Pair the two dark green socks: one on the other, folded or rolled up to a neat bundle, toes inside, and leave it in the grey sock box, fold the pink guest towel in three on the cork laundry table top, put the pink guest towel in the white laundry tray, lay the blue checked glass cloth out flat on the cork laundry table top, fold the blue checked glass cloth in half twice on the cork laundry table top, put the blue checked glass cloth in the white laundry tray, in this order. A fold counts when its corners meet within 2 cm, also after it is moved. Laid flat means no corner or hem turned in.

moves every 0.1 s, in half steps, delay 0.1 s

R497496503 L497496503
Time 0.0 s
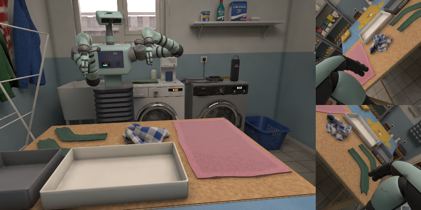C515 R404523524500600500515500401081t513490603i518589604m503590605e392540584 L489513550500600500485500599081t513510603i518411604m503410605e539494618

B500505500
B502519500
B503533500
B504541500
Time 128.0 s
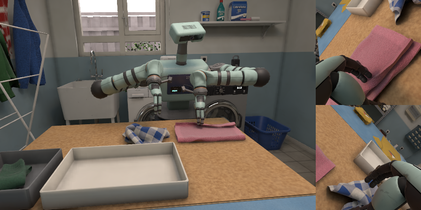C515 R500557446500599489501489401050t513508605i518571605m503571605e430540489 L547575463501599510506490599050t513492605i517430605m504429605e623529482

R532502518 L538496505
R532504518 L539496503
R530504517 L537498502
R527502516 L530498502
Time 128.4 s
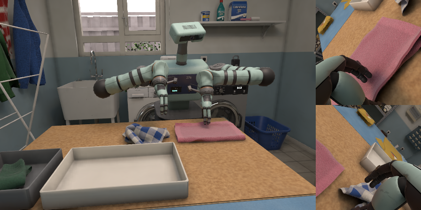C515 R507559450500599489501489401050t513508605i518571605m503571605e434539486 L556575464501599510506490599050t513492605i517430605m504429605e631529486

R517500511 L518496502
hold
hold
L499498503
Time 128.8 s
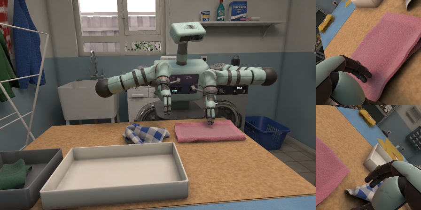C515 R510560451500599489501489401050t513508605i518571605m503571605e437538483 L559575464501599510506490599050t513492605i517430605m504429605e635529488

R503498503t500498500i500502500m500502500 L501496504t500502500i500498500m500498500
R512504510e512514493 L510486503
R523514517 L520478501
R537522525 L535476502494498500500
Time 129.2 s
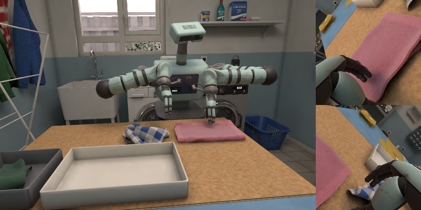C515 R511561452500599489501489401053t513507605i518572605m503573605e438539483 L560574464501599510506490599053t513494605i517428605m504428605e635528488

R546526532 L548480504485496501500
R549526535 L556488503482494502500
R546524534500502500500 L558494502479494501500
R541520530 L552498502481494501500
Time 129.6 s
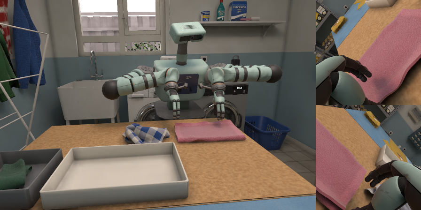C515 R521567458500599489501489401054t513506605i518572605m503573605e447539478 L571571464500600499502501600054t513494605i517428605m504427605e645527495

R532516524 L539498503485494499500
R518508515 L520498503491498499500
hold
L498496501
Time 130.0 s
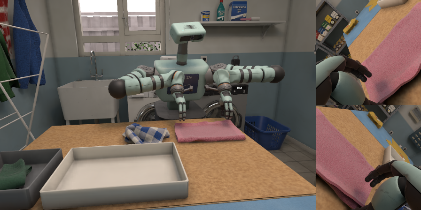C515 R527571462500599489500489401054t513506605i518572605m503573605e455538474 L578571464500599490500510599054t513494605i517428605m504427605e652528502

hold
R499498503 L499500503
R499514504502500499500 L499516503
R499532504 L498532501
